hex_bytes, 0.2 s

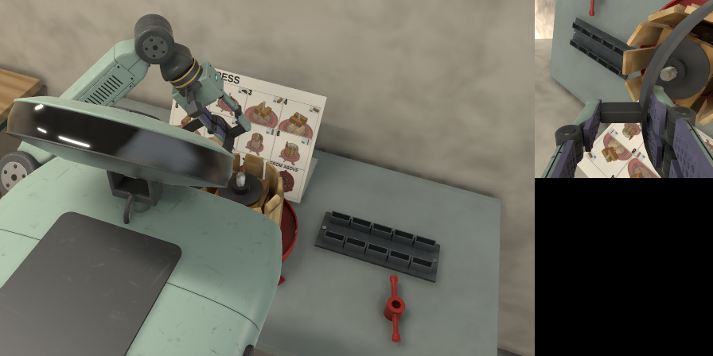R -29 688 802, 57 82 2, -82 57 -4, 39. Base. Camera 1068, 4 72 69, 100 -6 0

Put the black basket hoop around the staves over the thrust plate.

89A5FD885806983A35FFA800800800
